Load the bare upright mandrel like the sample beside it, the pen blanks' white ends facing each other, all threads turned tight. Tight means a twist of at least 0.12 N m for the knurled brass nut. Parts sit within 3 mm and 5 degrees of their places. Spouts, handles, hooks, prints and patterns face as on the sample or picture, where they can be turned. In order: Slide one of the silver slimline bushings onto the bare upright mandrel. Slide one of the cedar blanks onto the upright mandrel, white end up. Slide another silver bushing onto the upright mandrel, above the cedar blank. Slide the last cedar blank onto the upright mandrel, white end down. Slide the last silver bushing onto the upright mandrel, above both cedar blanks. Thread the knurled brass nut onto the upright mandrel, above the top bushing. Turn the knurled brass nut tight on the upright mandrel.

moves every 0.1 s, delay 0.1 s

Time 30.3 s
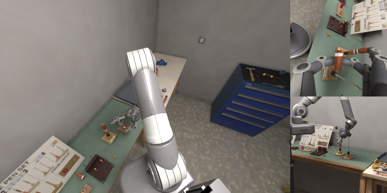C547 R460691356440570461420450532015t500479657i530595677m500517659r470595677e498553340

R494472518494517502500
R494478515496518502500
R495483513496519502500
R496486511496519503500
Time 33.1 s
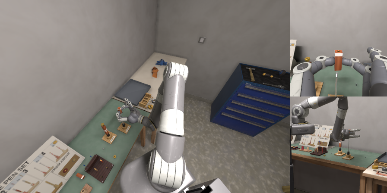C547 R451676378410500543543500590015t500479657i530595677m500517659r470595677e537580361

hold
hold
R500503499500506500500e500508504
R500507498500511500500
R500508498499508500500
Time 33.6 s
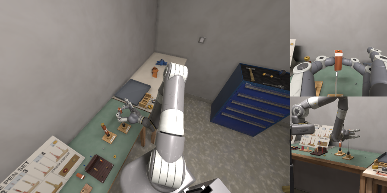C547 R451677378412500548548500588015t500479657i530595677m500517659r470595677e537584362

R501506500
R500504500
R500505500
R500505499
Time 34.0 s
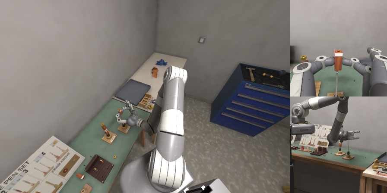C547 R452680378415500552552501585015t500479657i530595677m500517659r470595677e538587364

R500505500
hold
hold
hold
